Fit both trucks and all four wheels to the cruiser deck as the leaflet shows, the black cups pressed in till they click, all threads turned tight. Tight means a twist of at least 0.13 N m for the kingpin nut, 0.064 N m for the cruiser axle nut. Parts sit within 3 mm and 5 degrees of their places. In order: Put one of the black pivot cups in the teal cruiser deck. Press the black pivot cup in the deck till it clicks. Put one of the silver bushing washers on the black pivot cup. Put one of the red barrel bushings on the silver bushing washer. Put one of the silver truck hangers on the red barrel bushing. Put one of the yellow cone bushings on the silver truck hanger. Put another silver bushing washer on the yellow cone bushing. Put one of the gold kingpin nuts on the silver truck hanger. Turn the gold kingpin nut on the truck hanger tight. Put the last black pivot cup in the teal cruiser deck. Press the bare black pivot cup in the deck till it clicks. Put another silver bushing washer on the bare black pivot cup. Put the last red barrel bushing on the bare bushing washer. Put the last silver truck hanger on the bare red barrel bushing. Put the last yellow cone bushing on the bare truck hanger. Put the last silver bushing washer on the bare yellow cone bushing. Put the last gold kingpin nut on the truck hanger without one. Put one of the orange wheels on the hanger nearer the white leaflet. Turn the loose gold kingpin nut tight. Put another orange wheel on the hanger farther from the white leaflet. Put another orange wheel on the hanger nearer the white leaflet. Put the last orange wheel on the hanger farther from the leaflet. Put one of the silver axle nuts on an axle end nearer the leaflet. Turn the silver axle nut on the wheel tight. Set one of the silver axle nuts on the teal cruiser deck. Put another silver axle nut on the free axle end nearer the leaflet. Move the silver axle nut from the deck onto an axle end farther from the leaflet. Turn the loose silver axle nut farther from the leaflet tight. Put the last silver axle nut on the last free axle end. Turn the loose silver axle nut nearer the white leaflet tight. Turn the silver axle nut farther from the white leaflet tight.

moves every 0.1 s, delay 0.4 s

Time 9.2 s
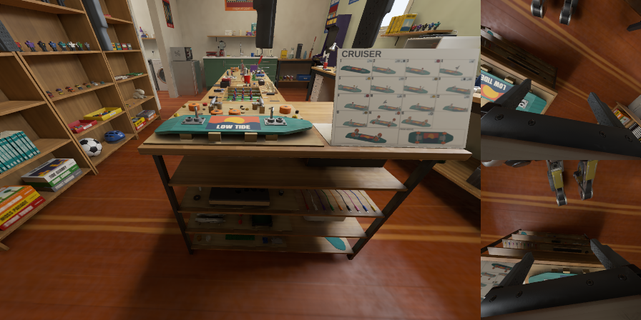C535 R522499305500600500404500472110e584471279 L435500327500600500404500473110e429475261 E484535

hold
R500499500 L500499500
R500495500e500495500 L500495500e500495500
R500489500e500489500 L500490500e500489500
R500484500e500483500 L500484500e499483500
R500480500e500480500 L500480500e500480500
R500476500e499478500 L500476500e502479502
R500474500e498478500 L500474500e503480503
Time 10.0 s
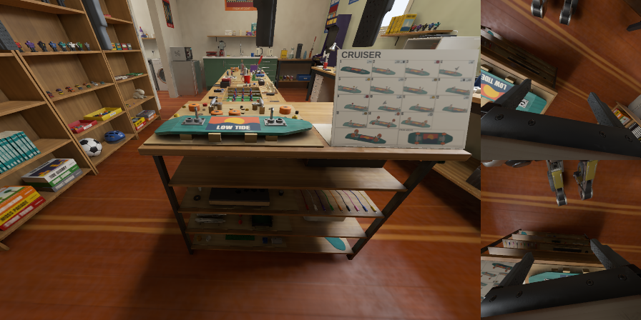C535 R522499305500600500404500472110e583472279 L435500327500600500404500473110e429476261 E484535

R500477500e499479500 L500476500e502480502
R500480500e500480500 L500479500e500480500
R500480500e500480500 L500480500e500480500
R500479500e500480500 L500479500e500480500
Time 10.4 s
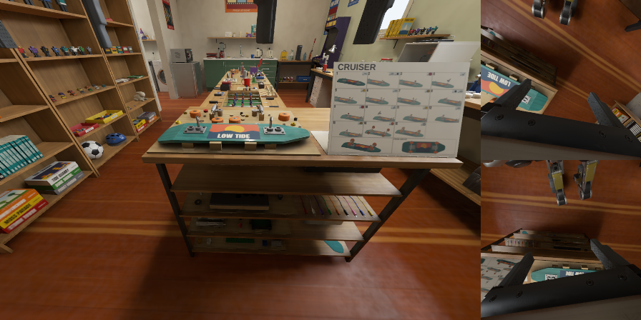C535 R522498305500600500404500472110e583472279 L435499327500600500404500472110e430476262 E484535

R500480500e500480500 L500480500e500479500
R500480500e500480500 L500480500e500479500
R500481500e500480500 L500481500e499479499
R500480500e500480500 L500480500e500480500
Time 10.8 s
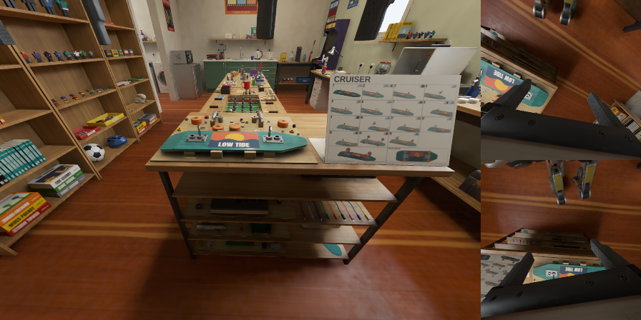C535 R522497305500600500404500472110e583472279 L435498327500600500404500472110e430476262 E484535

R500481500e500480500 L500480500e500480500
R500480500e500480500 L500480500e500480500
R500480500e500480500 L500480500e500480500
R500480500e500480500 L500480500e500480500
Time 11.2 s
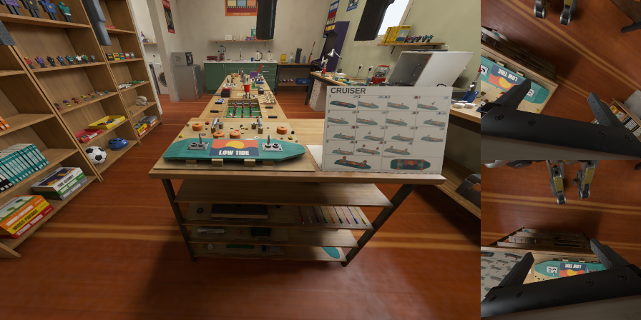C535 R522497305500600500404500472110e583472279 L435498327500600500404500473110e430476262 E484535

R500481500e500480500 L500481500e499480500
R500480500e500480500 L500481500e499480500
R500480500e500480500 L500481500e500480500
R500481500e500480500 L500481500e500480500
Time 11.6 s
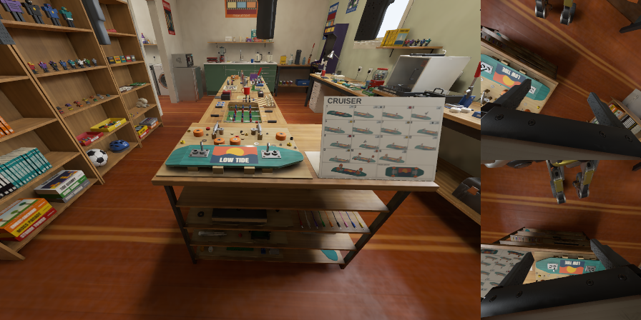C535 R522497305500600500404500472110e583471279 L435498327500600500404500473110e430475262 E484535

R500481500e500480500 L500481500e500480500
R500483500e501481500 L500482500e498480499
R500487500e503482501 L500487500e496479497
R500492500e502488501 L500492500e497486497
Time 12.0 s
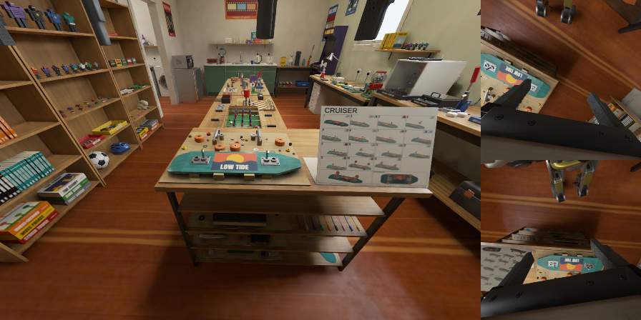C535 R522497305500600500404500472110e583472279 L435498327500600500404500472110e430476262 E484535

hold
hold
L500500501
hold
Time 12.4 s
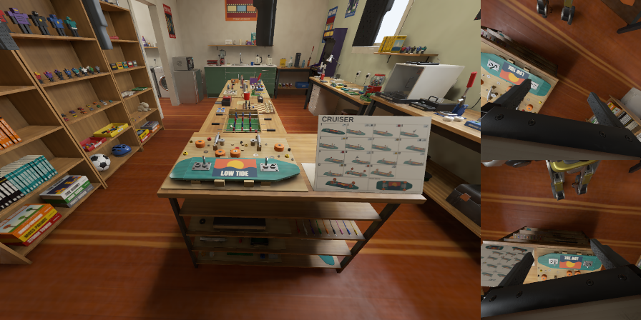C535 R522499305500600500404500472110e583472279 L435500327500600500404500473110e429476261 E484535

hold
B500500502
B500500508
B500500514
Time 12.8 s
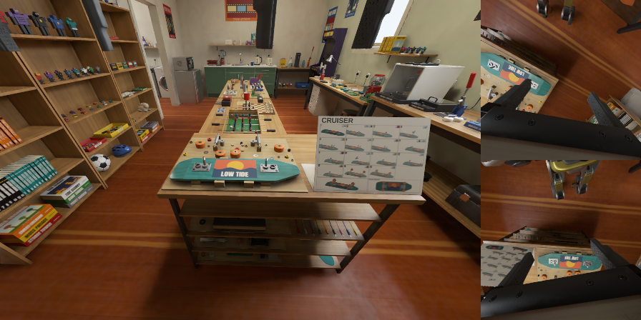C535 R522499305500600500404500472110e584471279 L435500327500600500404500473110e429475261 E484535

B500500513
B503500504
B510500494
B521500486
B533499481
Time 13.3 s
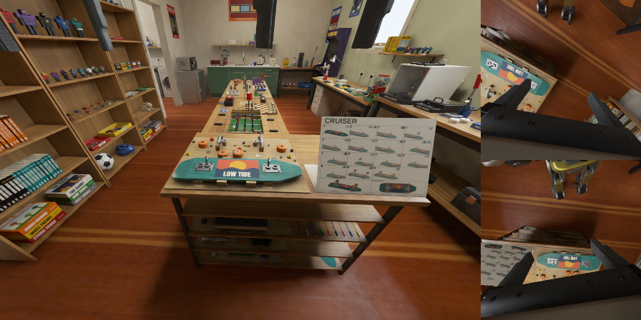C535 R522499305500600500404500472110e583471279 L435500327500600500404500473110e429475261 E484535

B543499475
B551499470
B558498466
B563498464
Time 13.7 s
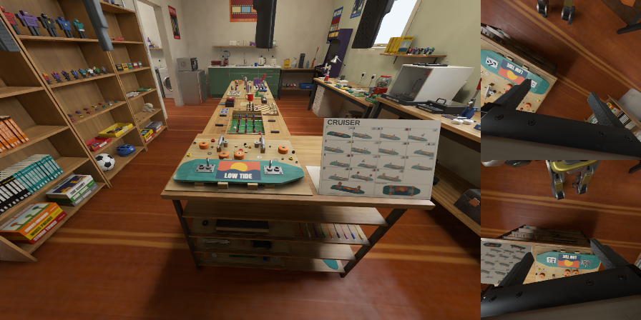C535 R522499305500600500404500472110e583471280 L435500327500600501404500473110e429475262 E484535

R501500501 B566498462
L501500501 B566498461
B565497462
B561497464
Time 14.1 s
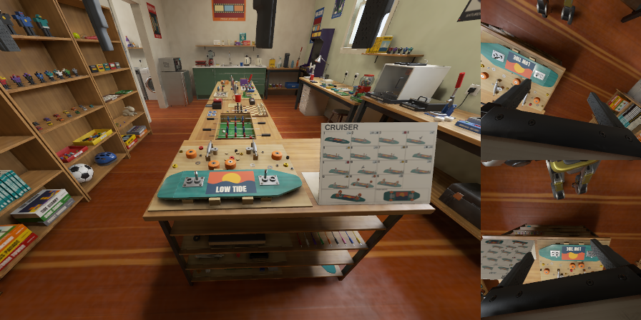C535 R522499305500600500404500472110e584471280 L435500327500600500404500473110e429475262 E484535

B556498466
R500500499 B549499470
B541499476
B531499482
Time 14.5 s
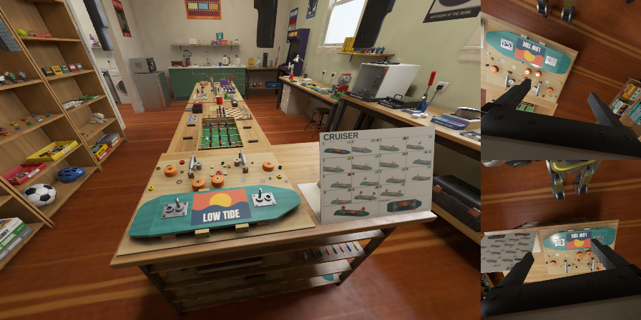C535 R522499305500600500404500472110e584471279 L435500327500600500404500473110e430475261 E484535

L500499498 B520500488
B509500494
L499499497
hold
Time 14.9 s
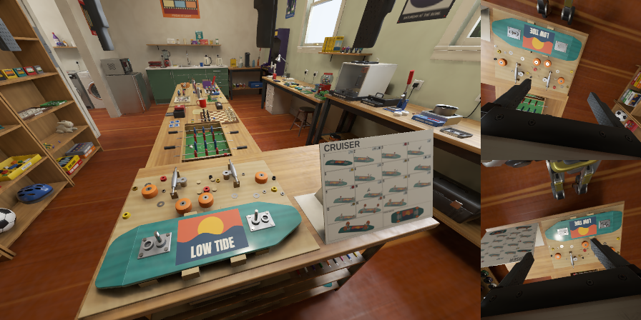C535 R522499305500600500404500472110e584471280 L435500327500600500404500473110e430475263 E484535

R500500500
hold
hold
hold
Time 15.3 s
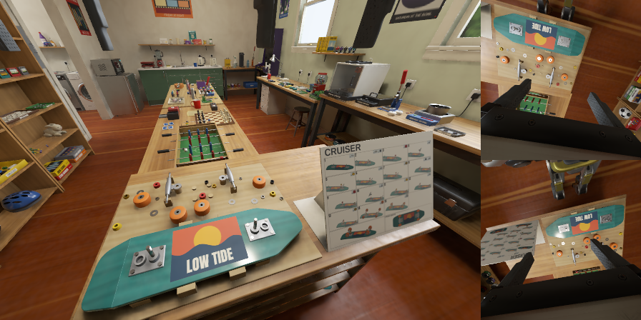C535 R522499305500600500404500472110e584471279 L435500327500600500404500473110e429475261 E484535

hold
E505503
E524515
E548530
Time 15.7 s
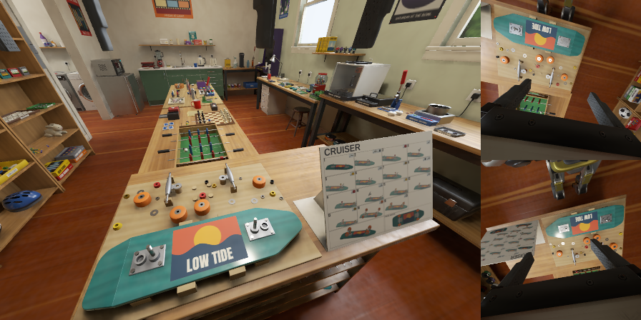C535 R522499305500600500404500472110e584471279 L435500327500600500404500473110e429475261 E484535

E563539
E556535
hold
hold
hold
